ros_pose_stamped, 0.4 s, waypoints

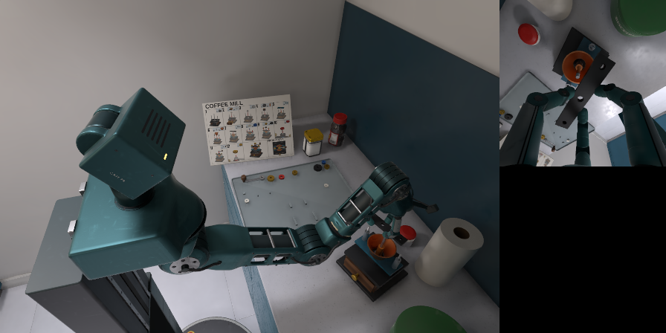R 630 42 259, 0 0 -100, -93 -37 0, 37, tips 0 -23 154, 25 14 153, -25 14 154. Base. Camera 169 -387 991, 13 72 -68, 98 -21 -4
pose: {position: {x: 0.6300, y: 0.0424, z: 0.2588}, orientation: {x: 0.826, y: -0.563, z: -0.002, w: 0.001}}
gripper: {position: 0.0369}
thumb: {thumb_x: 0.0000, thumb_y: -0.0228, thumb_z: 0.1539}
index: {index_x: 0.0249, index_y: 0.0144, index_z: 0.1535}
middle: {middle_x: -0.0248, middle_y: 0.0143, middle_z: 0.1535}
base: {forward: 0.0000, left: 0.0000, turn_left: 0.000}

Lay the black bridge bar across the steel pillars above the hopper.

pose: {position: {x: 0.6326, y: 0.0350, z: 0.2581}, orientation: {x: 0.817, y: -0.576, z: 0.001, w: 0.002}}
gripper: {position: 0.0221}
thumb: {thumb_x: 0.0000, thumb_y: -0.0059, thumb_z: 0.1463}
index: {index_x: 0.0154, index_y: 0.0087, index_z: 0.1503}
middle: {middle_x: -0.0153, middle_y: 0.0086, middle_z: 0.1503}
base: {forward: -0.0002, left: 0.0000, turn_left: -0.001}
